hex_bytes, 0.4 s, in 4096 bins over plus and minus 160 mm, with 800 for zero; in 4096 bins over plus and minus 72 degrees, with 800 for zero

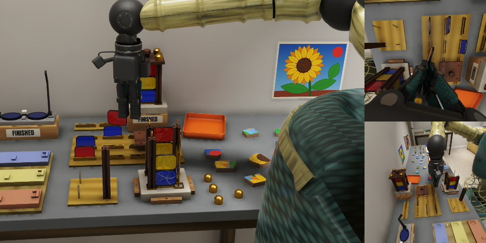R -113 481 1165, 1 100 -1, 19 1 98, 3. Base. Camera 1426, 1 40 92, 100 -3 0

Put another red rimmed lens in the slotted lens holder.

8A4885B757FE80A649FFE800800800
